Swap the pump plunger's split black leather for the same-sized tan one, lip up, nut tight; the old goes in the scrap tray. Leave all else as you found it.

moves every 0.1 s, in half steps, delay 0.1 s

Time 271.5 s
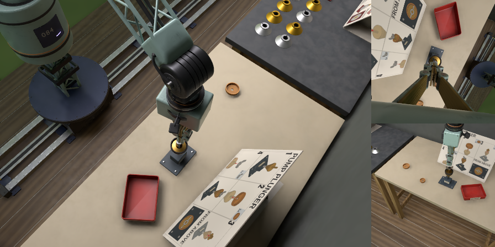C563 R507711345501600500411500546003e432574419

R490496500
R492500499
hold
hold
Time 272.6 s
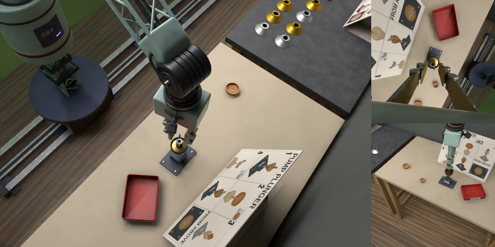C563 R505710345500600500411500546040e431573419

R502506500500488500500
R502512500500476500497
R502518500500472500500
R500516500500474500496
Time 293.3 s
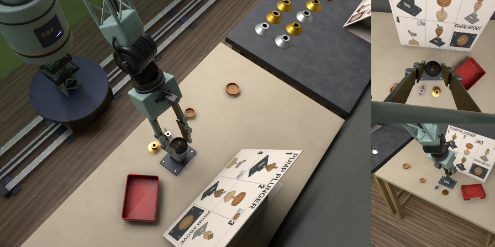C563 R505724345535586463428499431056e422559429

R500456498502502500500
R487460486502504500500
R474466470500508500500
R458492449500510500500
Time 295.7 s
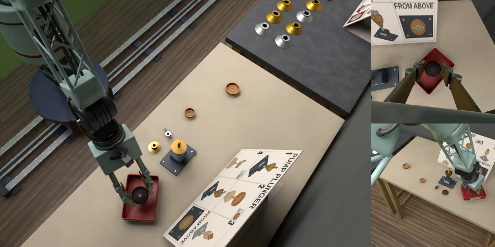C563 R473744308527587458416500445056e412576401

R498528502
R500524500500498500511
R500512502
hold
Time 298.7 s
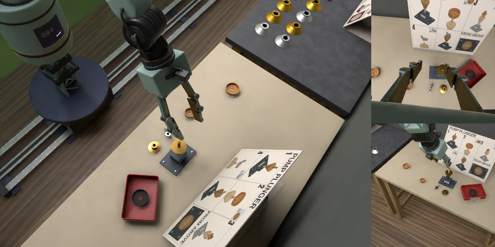C563 R513713358536586464431499428079e422552440

R564518584502486500500
R564518586502486500500
R564516588502486500503
R562516588502486498500
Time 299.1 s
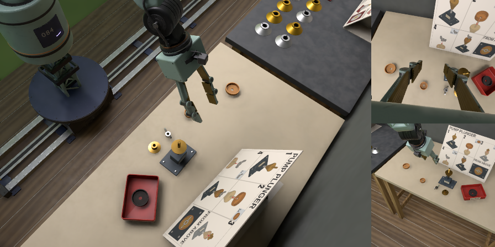C563 R529716378540587469440499420079e432555449

R564518586502486498500
R564518584502486498500
R562518586502486500500
R562520586502486500500
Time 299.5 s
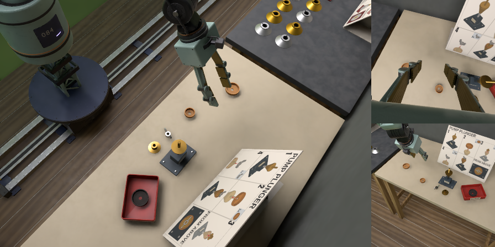C563 R543720396543587474448499414082e440557456

R562526584502486498500
R557542579500486498500
R551554572500488498500
R538566554502490498500
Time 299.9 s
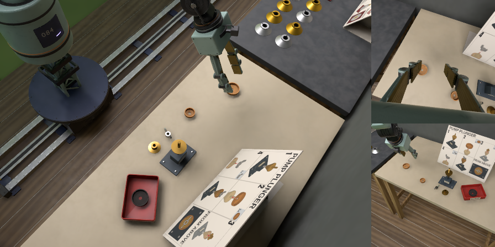C563 R555725411544587477456499410082e447562461

R523572537502492498500
R512568522502492498500
R504556513502494498500
R499532504
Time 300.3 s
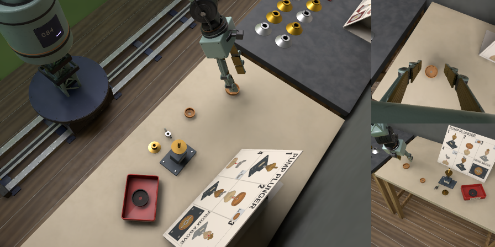C563 R561741419546587481462499407082e458573461

hold
R497502505
hold
R498506500500500500492
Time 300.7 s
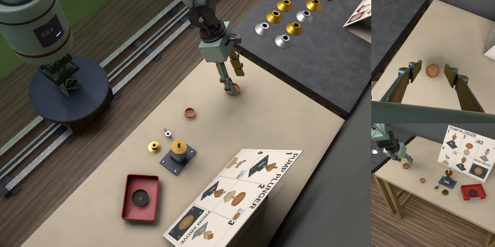C563 R561743420547586481463500407082e459573461

R496522501
R494540499500498500491
R496544499
R498534500500498500500
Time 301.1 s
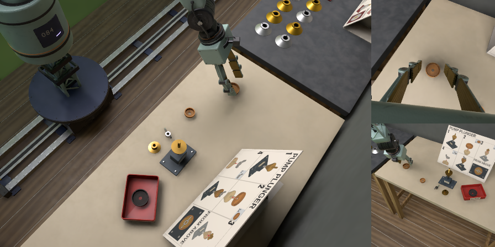C563 R560749419547587482464500407082e461578459

R500518500
hold
hold
R500498502500500500460
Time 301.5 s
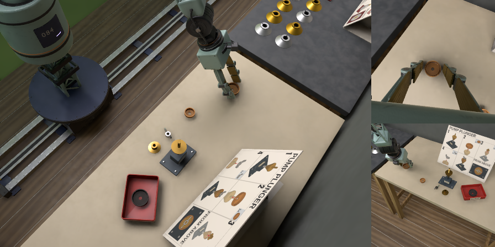C563 R560752419547587482464500407073e462579459

R500500500500500500460
R498500500500500500460
R500500500500500500490
R500500500500500500490
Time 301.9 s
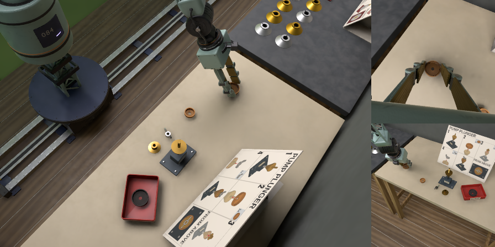C563 R560752419547587482464500407056e462579459

R500500500500500500490
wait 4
R492480491500502500500
R484458477500506500500
R466448459500510500500
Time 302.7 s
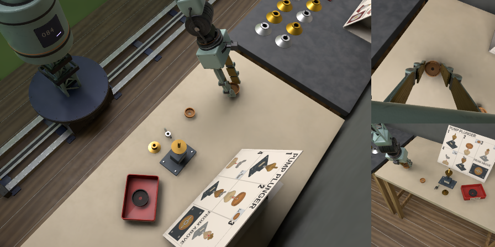C563 R559749418547586481463500407056e461578458

R457452441500510502500
R446454426500512502500
R444454425500514502500
R444454416500514502500
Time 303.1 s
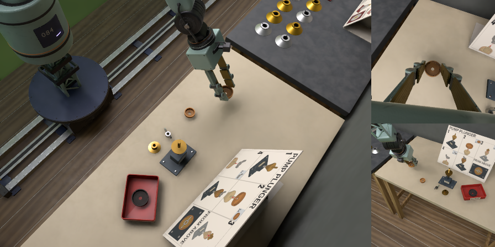C563 R549739405545586478456500410056e452569455

R443456417500514502500
R442454415498516502500
R444452412498516500500
R443454417498516502500
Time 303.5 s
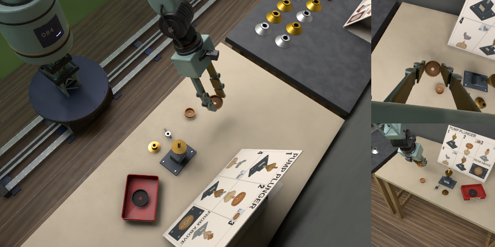C563 R535728387542586473445501416056e439561447

R444452414498514502500
R444452414500516502500
R444452416500516502500
R445452418500514502500
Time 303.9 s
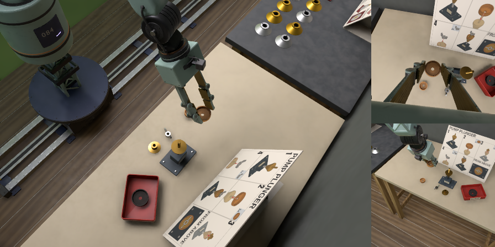C563 R523720371539587469437500422056e431556443

R443456421498516500500
R443462421498516500500
R448470426498514500500
R456488437498510502500
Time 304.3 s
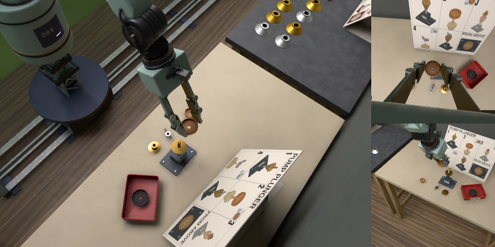C563 R511711355536586465429501429056e421552439

R465504449498508502500
R478518469
R489526486
R499518496
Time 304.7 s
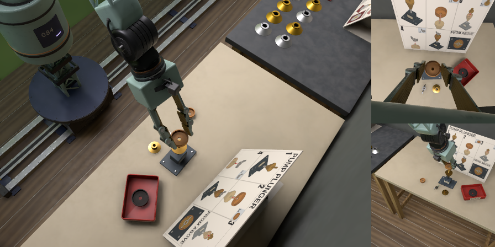C563 R505713346534587463426500433056e418553434

R500504500
hold
hold
R500502500
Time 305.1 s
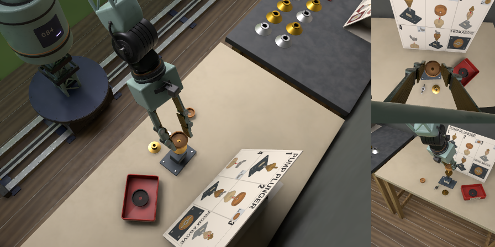C563 R505714346533587463426499433056e419554433

R500504500
R502508498
R502510500
R500510500500498500500
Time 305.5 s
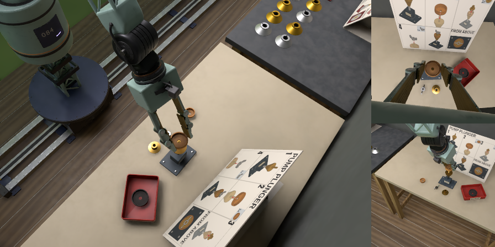C563 R505716346533587463426500433056e420555432

R500510500
R498512500
hold
hold
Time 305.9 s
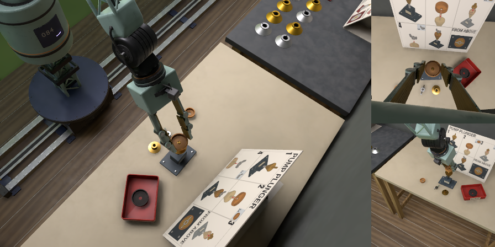C563 R505717345534586463427500432056e420556432

R500500502
hold
hold
R498510500
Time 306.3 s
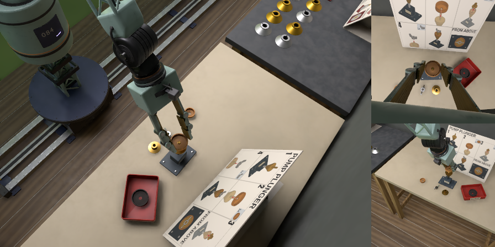C563 R505718345534586463427499432056e420556431

R498520500
R500526500500498500500
R500524502
R500520500
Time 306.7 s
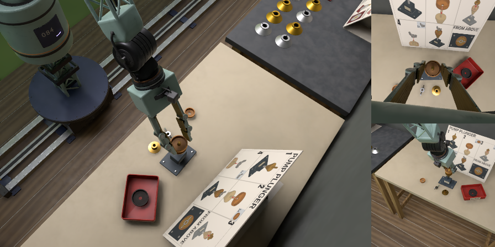C563 R505722345535586463427500431056e421558430

R500518500500500502513
R500510500
hold
hold
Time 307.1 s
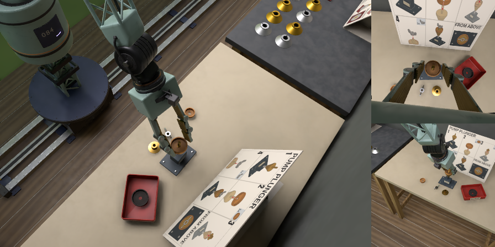C563 R505725346534587463427499431069e423560428

hold
hold
R500478500
R496458503500502500491
R474452513502502500500
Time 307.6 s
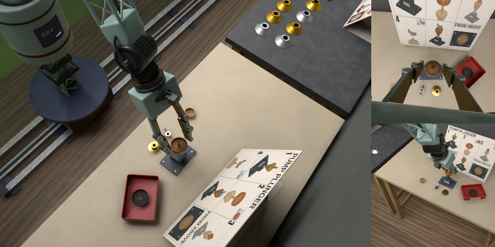C563 R505723345534586463427499431069e422559429

R453468519502502500483
R437494523
R434518528500500502476
R445534522502498502500
